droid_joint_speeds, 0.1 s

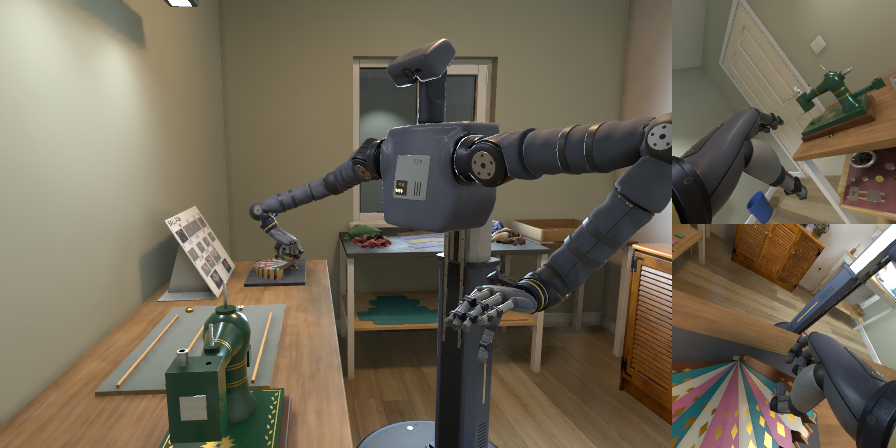R joints -46 69 32 78 91 -107 -154, 170 -612 66, -6 -4 -100, -65 76 1, 19, tips 17 22 107, 17 69 108, 6 44 74, -10 40 66, -21 39 59. L joints -14 98 -66 132 -77 -77 145, 337 379 153, 72 0 -70, -70 0 -72, 96, tips 15 12 123, 21 -106 124, 4 -106 125, -13 -107 122, -28 -104 102. Torso joints 709. Base. Camera 900 829 459, -54 -83 -16, -83 55 -1

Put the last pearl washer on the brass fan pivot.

[0.33, 0.26, -0.51, 0.25, 0.52, 0.35, 0.69, 0.83, 0.000, 0.000, 0.000, 0.000, 0.000, 0.000, 0.000, 0.000, 0.000, 0.000, 0.000, 0.000, 0.000, 0.000, 0.000, 0.00, -0.03, 0.00, -0.02, 0.00, 0.01, -0.01, 0.00, 0.000, 0.000, 0.000, 0.000, 0.000, 0.000, 0.000, 0.000, 0.000, 0.000, 0.000, 0.000, 0.000, 0.000, 0.000, 0.009, 0.000, 0.000, 0.00]
